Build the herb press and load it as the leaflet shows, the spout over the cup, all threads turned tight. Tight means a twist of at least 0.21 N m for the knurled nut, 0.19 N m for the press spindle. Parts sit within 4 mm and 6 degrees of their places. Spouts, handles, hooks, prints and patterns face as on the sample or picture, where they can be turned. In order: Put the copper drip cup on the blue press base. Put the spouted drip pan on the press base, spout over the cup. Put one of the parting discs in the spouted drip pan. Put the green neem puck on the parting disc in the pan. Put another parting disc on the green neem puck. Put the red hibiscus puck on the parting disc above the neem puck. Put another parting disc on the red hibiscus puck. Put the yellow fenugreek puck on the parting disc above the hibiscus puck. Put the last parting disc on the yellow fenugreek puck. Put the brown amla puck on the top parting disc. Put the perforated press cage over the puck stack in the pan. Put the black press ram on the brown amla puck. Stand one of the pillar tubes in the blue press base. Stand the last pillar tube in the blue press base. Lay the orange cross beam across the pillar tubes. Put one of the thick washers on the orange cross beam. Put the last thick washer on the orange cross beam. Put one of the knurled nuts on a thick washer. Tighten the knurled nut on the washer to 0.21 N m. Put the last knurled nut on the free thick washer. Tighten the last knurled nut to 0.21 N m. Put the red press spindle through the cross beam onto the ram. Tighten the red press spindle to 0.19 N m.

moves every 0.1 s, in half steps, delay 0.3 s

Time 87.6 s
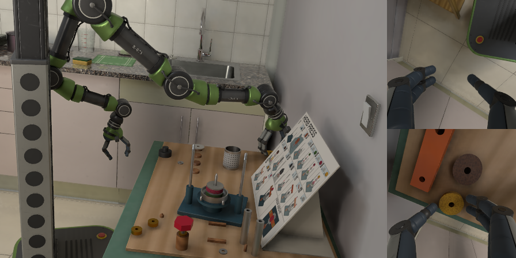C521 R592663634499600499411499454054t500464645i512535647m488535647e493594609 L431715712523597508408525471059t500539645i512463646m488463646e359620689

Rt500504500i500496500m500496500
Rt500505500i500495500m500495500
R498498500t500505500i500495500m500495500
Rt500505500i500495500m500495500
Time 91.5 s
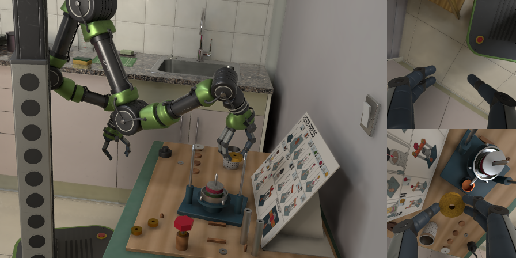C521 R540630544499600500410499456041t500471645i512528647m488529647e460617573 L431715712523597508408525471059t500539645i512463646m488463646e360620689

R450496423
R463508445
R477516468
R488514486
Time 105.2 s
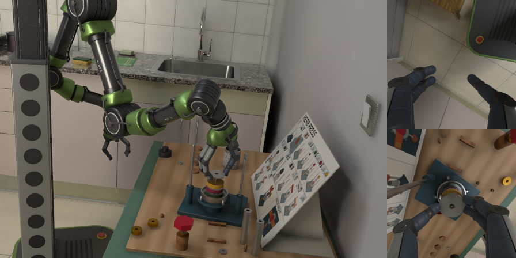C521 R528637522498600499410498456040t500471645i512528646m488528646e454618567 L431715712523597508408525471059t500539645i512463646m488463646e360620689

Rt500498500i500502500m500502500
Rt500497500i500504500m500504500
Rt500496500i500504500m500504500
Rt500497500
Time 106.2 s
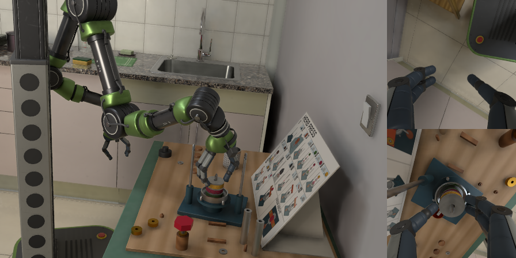C521 R528640522498600499410498456051t500465645i512533646m488534647e453618567 L431715712523597508408525471059t500539645i512463646m488463646e360620689

R500470508t500498500i500502500m500501500
R505462530500498500500
R511468556502496500500t500499500m500501500
R520482588502494500500
R530494609500492500500
R541504621500490498500
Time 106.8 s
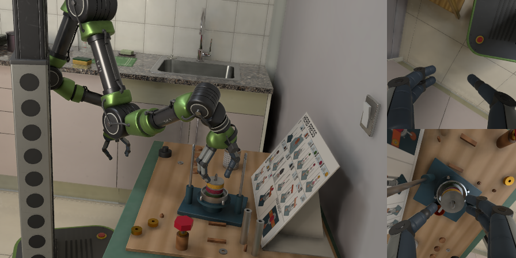C521 R529636525498600499410498456054t500464645i512535646m488534647e454618568 L431715712523597508408525471059t500539645i512463646m488463646e360620689

R547508623500490498500
R551512621502490500500
R556512617500490500500
R562514613500488500500
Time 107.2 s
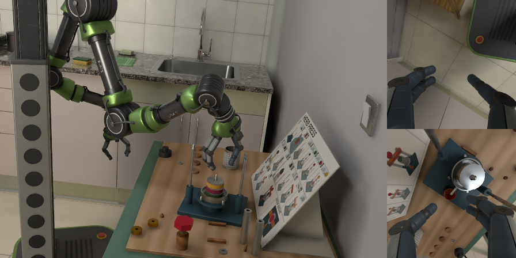C521 R534635543499600499413498451054t500464645i512535646m488535647e455620576 L431715712523597508408525471059t500539645i512463646m488463646e360620689

R566514611500488498500
R570514609502488498500
R572514608502488498500
R576516606502488498500
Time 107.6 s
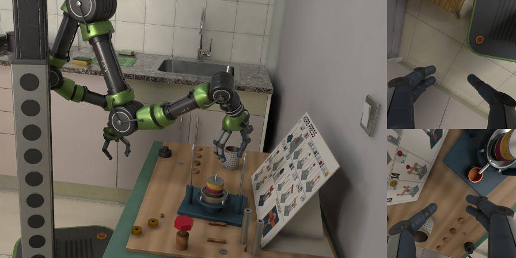C521 R544638564498600499416498446054t500464645i512535646m488535647e458620582 L431715712523597508408525471059t500539645i512463646m488463646e360620689

R578516602500488498500
R582518600500488500500
R584518598500488500500
R586520594500488498500
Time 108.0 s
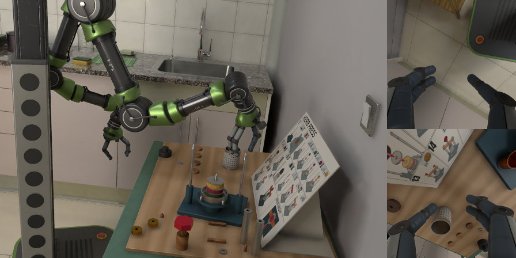C521 R557641583499600499420498440054t500464645i512535646m488535647e466616587 L431715712523597508408525471059t500539645i512463646m488463646e360620689

R588524590500488498500
R588526586502490498500
R586530580502492498500
R577532566502492498500
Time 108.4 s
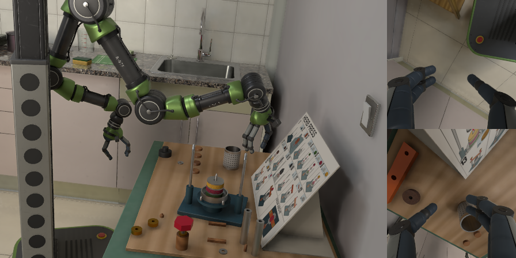C521 R572644600498600499425498434054t500464645i512535646m488535647e478609593 L431715712523597508408525471059t500539645i512463646m488463646e360620689

R563534551
R543532533500496498500
R526530519
R510520508
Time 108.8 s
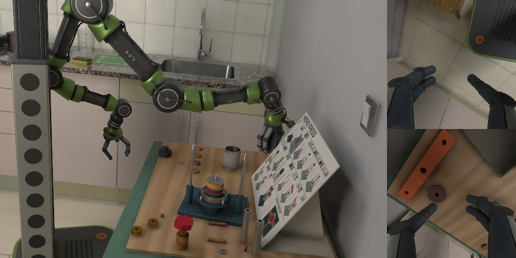C521 R587650614498600499429498430054t500464645i512535646m488535647e491598598 L431715712523597508408524471059t500539645i512463646m488463646e359620689

hold
hold
hold
hold
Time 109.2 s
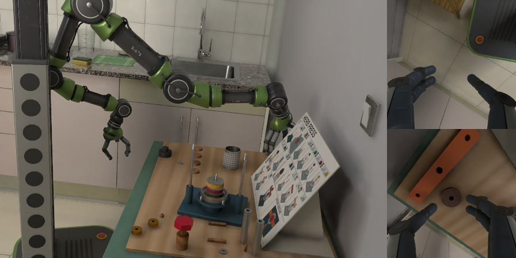C521 R592655618498600499429498429054t500464645i512535646m488535647e494595599 L431715712523597508408525471059t500539645i512463646m488463646e359620689

hold
R498498498
hold
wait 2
R496506500
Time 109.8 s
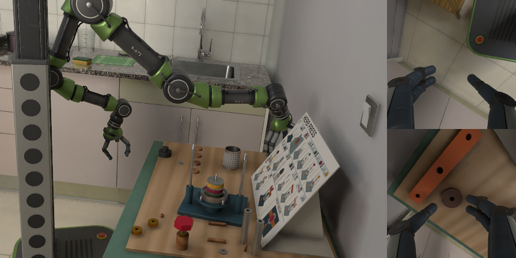C521 R592655617499600499429499429054t500464645i512535646m488535647e494595599 L431715712523597508408525471059t500539645i512463646m488463646e359620689

R496516500
R496530500
R498536498498498498500
R498532498
R498524500
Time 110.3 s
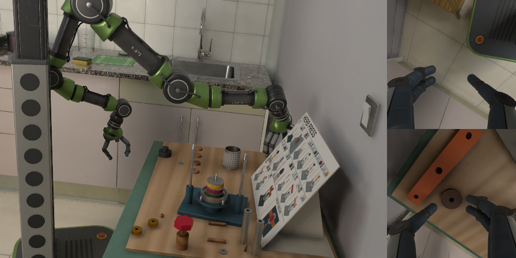C521 R592658617499600499429499429054t500464645i512535646m488535647e494595599 L431715712523597508408525471059t500539645i512463646m488463646e359620689

R496514500500500500500
hold
R498500500
Rt500504500i500496500m500496500
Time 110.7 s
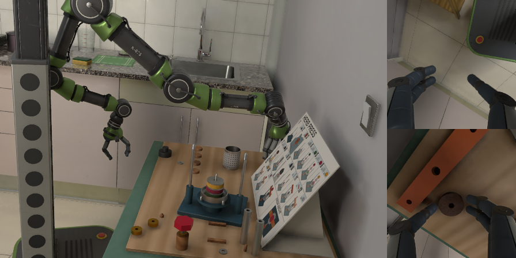C521 R592663617499600499430498429054t500464645i512535646m488535647e494594599 L431715712523597508408525471059t500539645i512463646m488463646e359620689

Rt500505500i500495500m500495500
Rm500495500
Rt500505500i500495500m500495500
Rt500505500i500495500m500495500
Rt500500501i500495500m500499500
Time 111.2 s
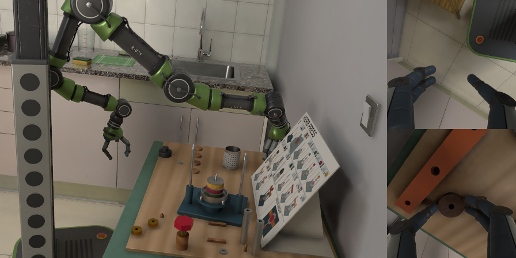C521 R592663617499600499430498429047t500467645i512532646m488531647e495594599 L431715712523597508408525471059t500539645i512463646m488463646e359620689

Rt500501500i500499500m500499500
Rt500505499i500498499m500496499
Rt500509498i500496499m500494499
Rt500510497i500494498m500493498
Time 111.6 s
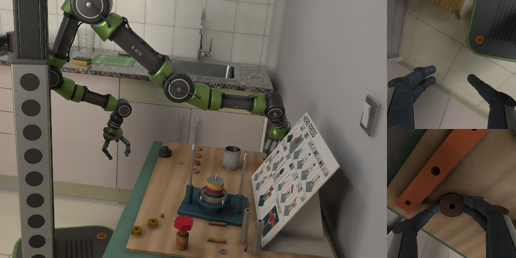C521 R592663617499600499430498429043t500469646i512528647m488529647e495594599 L431715712523597508408525471059t500539645i512463646m488463646e359620689

Ri500493499m500492499
Rm500492498
hold
Ri500492498
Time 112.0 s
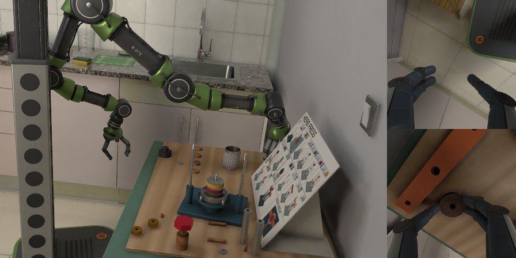C521 R592663617499600499430498429041t500471645i512529646m488529647e495594599 L431715712523597508408525471059t500539645i512463646m488463646e359620689

hold
hold
R496482500
R494466496
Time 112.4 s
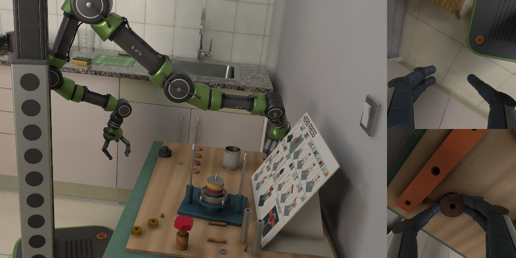C521 R592663617499600499430498429041t500471645i512528646m488529647e495594599 L431715712523597508408525471059t500539645i512463646m488463646e359620689

R478448484500502500500
R457440465500504500500
R433434445500508500500
R419436428500508500500
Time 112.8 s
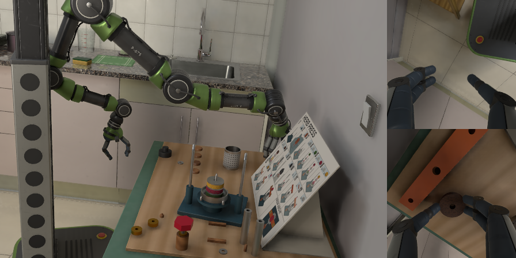C521 R591659616499600499430499429041t500471645i512528646m488528647e493596598 L431715712523597508408524471059t500539645i512463646m488463646e359620689

R414442414500510500500
R414450408500510502500
R416456404500512502500
R418462402500512502500
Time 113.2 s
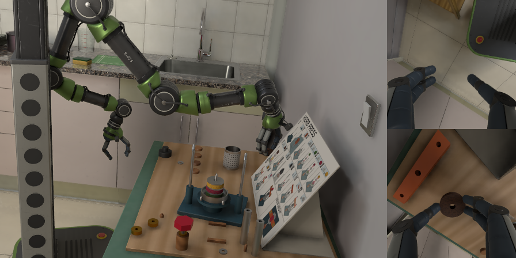C521 R579648605500600499427499432041t500471645i512528646m488528647e481608594 L431715712523597508408525471059t500539645i512463646m488463646e359620689

R420466398500512502500
R422468394500512502500
R424470392500512502500
R426472390500512502500
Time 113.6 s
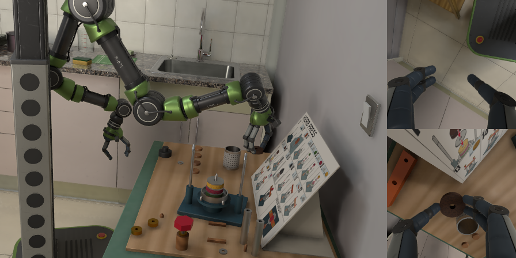C521 R565641588500600499422499438041t500471645i512528646m488528647e470614588 L431715712523597508408525471059t500539645i512463646m488463646e360620689

R428474390500512502500
R430474391498512502500
R432474389498512500500
R434472387500512500500
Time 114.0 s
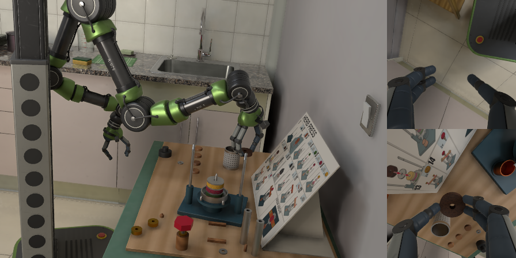C521 R552636568499600500418499443041t500471645i512528646m488528647e463617581 L431715712523597508408525471059t500539645i512463646m488463646e360620689

R434472387500512500500
R436472387500510502500
R440472391498510502500
R444474395498508502500
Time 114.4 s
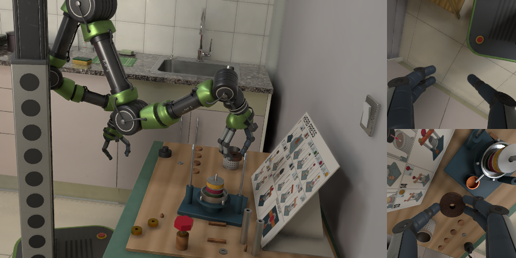C521 R541632548500600500414500450041t500471645i512528646m488528647e459618575 L431715712523597508408525471059t500539645i512463646m488463646e360620689

R450482407498508500500
R456492423
R469508449500504500500
R481516472
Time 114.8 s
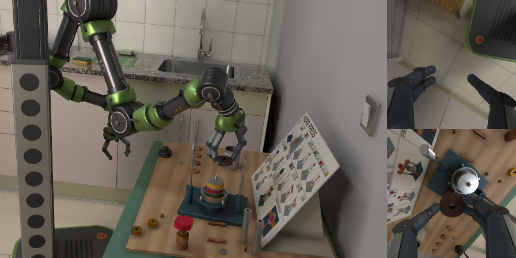C521 R532628529499600499411499454041t500471645i512528646m488528647e458616567 L431715712523597508408525471059t500539645i512463646m488463646e360620689

R490516490
hold
hold
hold
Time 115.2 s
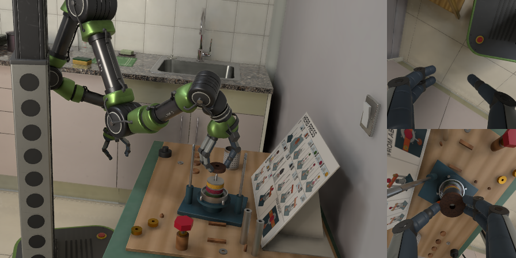C521 R528630522499600500410499456041t500471645i512528646m488528647e456616564 L431715712523597508408525471059t500539645i512463646m488463646e360620689

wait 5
R500504504
R502512504498502502500
R500520504
R500526504
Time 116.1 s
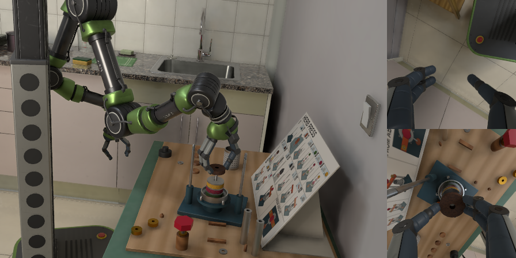C521 R528630522499600499410499456041t500471645i512528646m488528647e456616565 L431715712523597508408525471059t500539645i512463646m488463646e360620689

R498526502
R498524502t500506499i500495499m500494499
R496516500t500502500i500498500m500498500
Rt500499500i500501500m500501500
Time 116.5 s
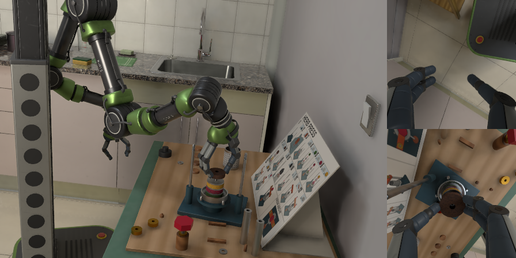C521 R528635523498600499410497457041t500471645i512528646m488528647e455617566 L431715712523597508408525471059t500539645i512463646m488463646e360620689

Rt500498500i500502500m500502500
R498498502t500497500i500503500m500503500
Rt500497500i500504500m500504500
hold
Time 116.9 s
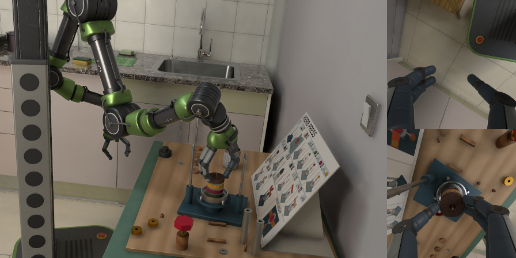C521 R528637523498600498410497457045t500468645i512530647m488531647e454618567 L431715712523597508408525471059t500539645i512463646m488463646e360620689

hold
Rt500499500
Rt500499500i500501500
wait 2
R498482502
R500468506t500495500i500504500m500504500
R505462526t500493500i500507500m500507500
R511472550i500506500
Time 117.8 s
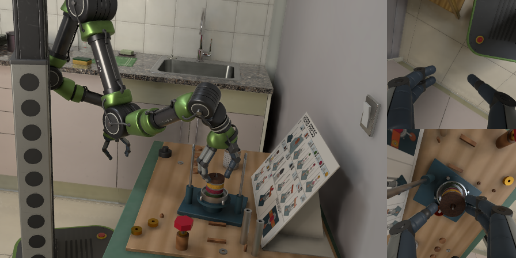C521 R528637523498600499410497457051t500465645i512534647m488533647e454618567 L431715712523597508408525471059t500539645i512463646m488463646e360620689

R520486582
R526500605500498498500
R531510621
R531514625
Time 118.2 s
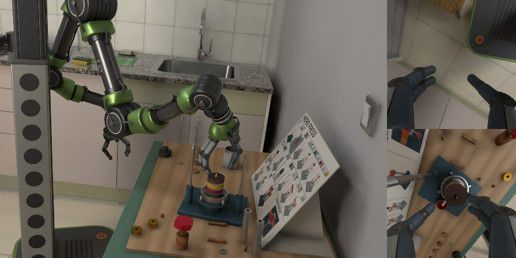C521 R530632530498600498410497457063t500459645i512540647m488540647e456618569 L431715712523597508408525471059t500539645i512463646m488463646e360620689

R531512627
R531512627502498500500
R531510627
R533508625
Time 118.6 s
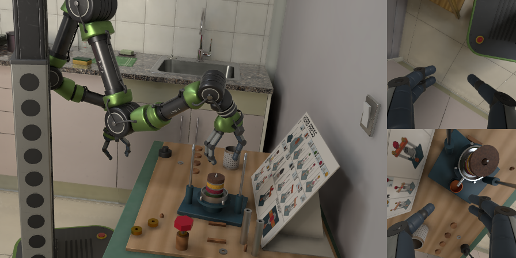C521 R536634551498600498410498456064t500459645i512540646m488540647e454621578 L431715712523597508408525471059t500539645i512463646m488463646e360620689

R531506625500498498500
R531504625
R531506623
R530508617
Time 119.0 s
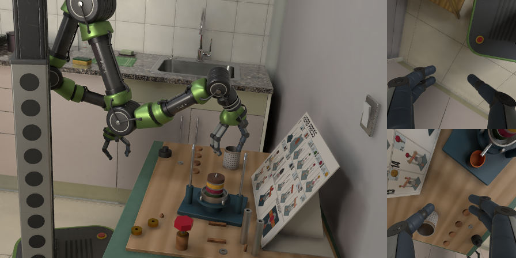C521 R542636573498600499411498455064t500459645i512540646m488540647e454622585 L431715712523597508408525471059t500539645i512463646m488463646e360620689

R528512603502498500500
R522516584
R513522558
R507524534
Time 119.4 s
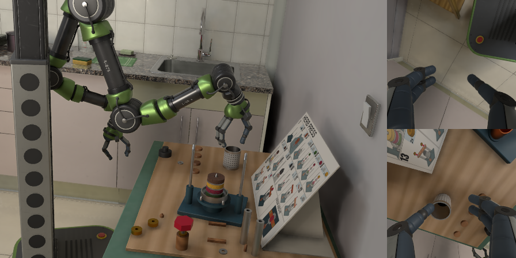C521 R547638594499600498411498454064t500459645i512540646m488540647e456621592 L431715712523597508408525471059t500539645i512463646m488463646e360620689

R502518514
hold
hold
hold
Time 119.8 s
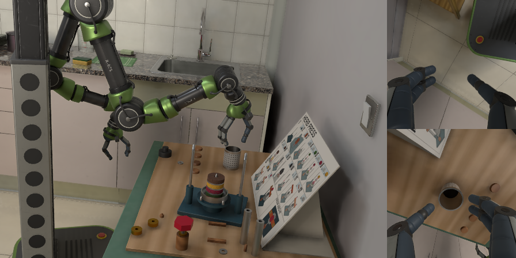C521 R549642602498600499411498454064t500459645i512540646m488540647e456621594 L431715712523597508408525471059t500539645i512463646m488463646e360620689

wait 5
R498508498
R498518498
R496530498
R496536500
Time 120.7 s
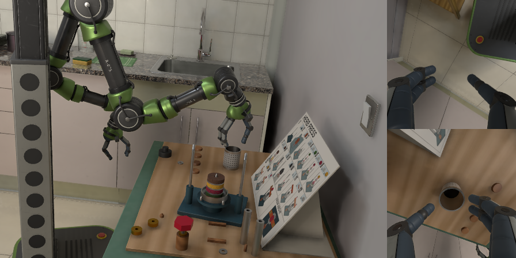C521 R549642602499600499411498454064t500459645i512540646m488540647e456621594 L431715712523597508408525471059t500539645i512463646m488463646e360620689

R498534500
R498526500
R498514500
hold
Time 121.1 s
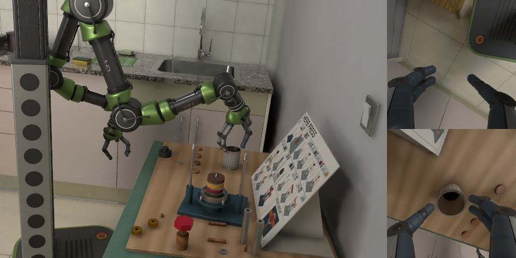C521 R549648602498600499411498454064t500459645i512540646m488540647e453622594 L431715712523597508408525471059t500539645i512463646m488463646e360620689

R498500500
Rt500504500i500496500m500496500
Rt500505500i500495500m500495500
R498500500i500495500m500495500
Rt500505500i500495500m500495500
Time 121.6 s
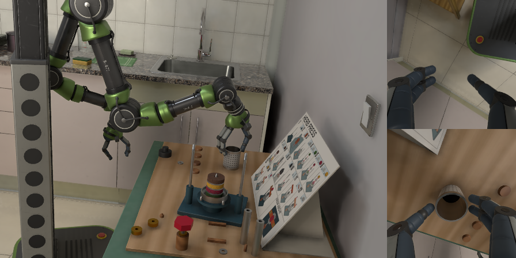C521 R549650602498600499411498454063t500459645i512539646m488540647e453623594 L431715712523597508408525471059t500539645i512463646m488463646e360620689

Rt500505500i500495500m500495500
Rt500500501i500499500m500499500
Rt500504500i500497500m500497500
Rt500509499i500494499m500494499
Rt500512497i500492498m500491498
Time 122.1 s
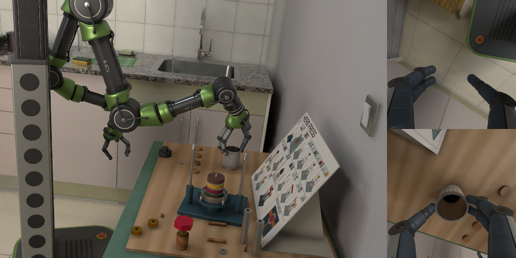C521 R549650602499600499411498454055t500463646i512535647m488535647e453623594 L431715712523597508408525471059t500539645i512463646m488463646e360620689

hold
Rt500512498i500490499m500490499
Rt500511498
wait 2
R498484498
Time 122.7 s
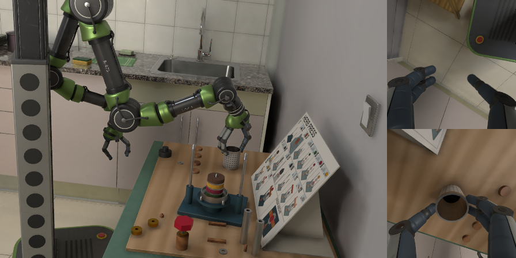C521 R549650602498600499411498454052t500465645i512534647m488534647e453623594 L431715712523597508408525471059t500539645i512463646m488463646e360620689

R496470490500502498500
R489454464
R479448434500504498500
R470444403500506500500
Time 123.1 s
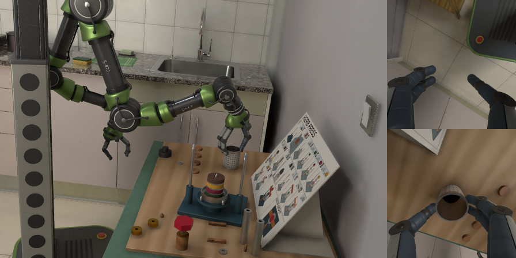C521 R549648601499600499411498454052t500465645i512534647m488534647e453622594 L431715712523597508408525471059t500539645i512463646m488463646e360620689

R466446389500508500500
R466446383500508502500
R466444383500508500500
R466442383500510500500
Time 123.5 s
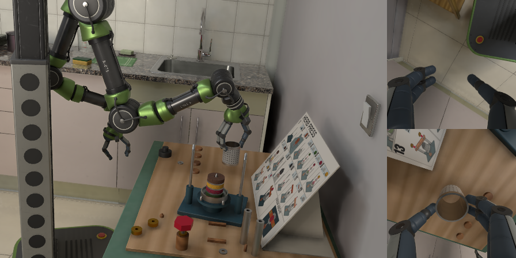C521 R545639587499600499410499457052t500465645i512534647m488534647e453622590 L431715712523597508408525471059t500539645i512463646m488463646e360620689

R466440385500510500500
R464438387500510502500
R464438385500510502500
R464440385498510500500
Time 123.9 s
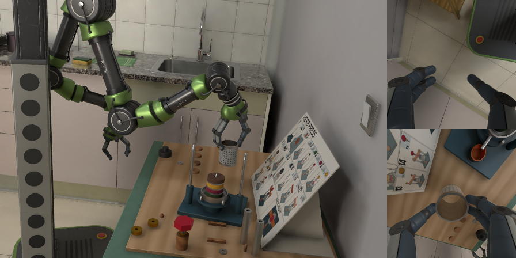C521 R540630566500600500407500462052t500465645i512534647m488534647e455621583 L431715712523597508408525471059t500539645i512463646m488463646e360620689

R466442385498510500500
R466448385498508500500
R466456387500508500500
R468474397500506500500
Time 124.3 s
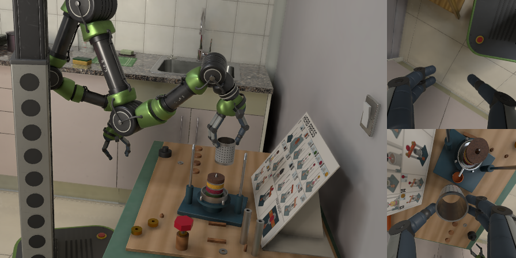C521 R534620546499600500405499468052t500465645i512534647m488534647e459618573 L431715712523597508408525471059t500539645i512463646m488463646e360620689

R472490413500506500500
R479506440
R487514464
R492514484
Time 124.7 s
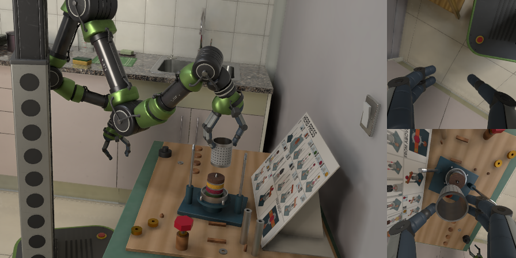C521 R529615527499600500404499472052t500465645i512534647m488534647e461614563 L431715712523597508408525471059t500539645i512463646m488463646e360620689

R494506496498500500500
hold
hold
R498498502
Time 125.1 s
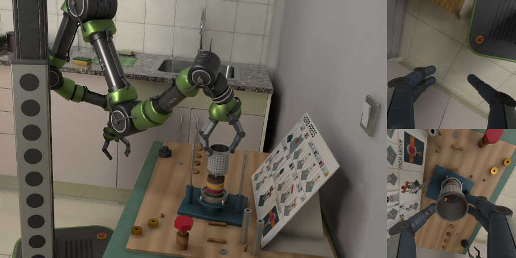C521 R528617522499600500404499472052t500465645i512534647m488534647e460614562 L431715712523597508408525471059t500539645i512463646m488463646e360620689

hold
hold
hold
R498496504
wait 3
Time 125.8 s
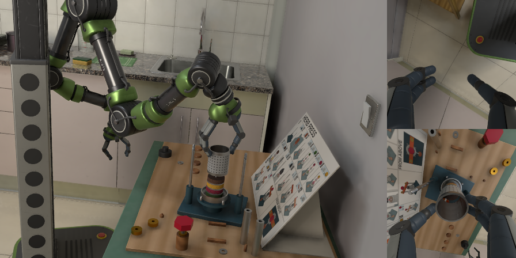C521 R528617522499600500404499472052t500465645i512534647m488534647e460614562 L431715712523597508408525471059t500539645i512463646m488463646e360620689

R496502502500500502500
R496510502500500504500
R496518502
R496524502
R498528502
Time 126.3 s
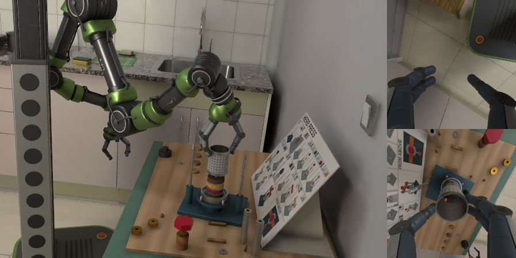C521 R528618522498600500404498472052t500465645i512534647m488534647e460614562 L431715712523597508408525471059t500539645i512463646m488463646e360620689

R498532502
R498532502
R496534502
R496534502
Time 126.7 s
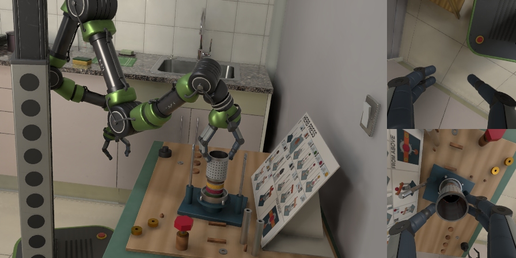C521 R528623522497600500404497472052t500465645i512534647m488534647e458615564 L431715712523597508408525471059t500539645i512463646m488463646e360620689

R498534500498500500500
R498534502
R498532502
R496530502
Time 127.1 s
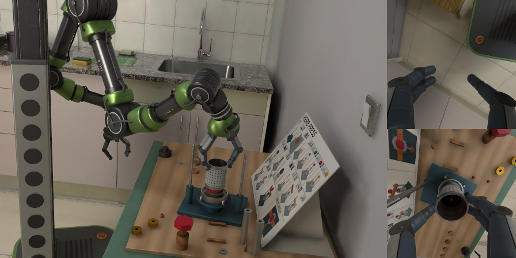C521 R528630522497600500404497472052t500465645i512534647m488534647e456617566 L431715712523597508408525471059t500539645i512463646m488463646e360620689

R496526502
R496516502
hold
hold
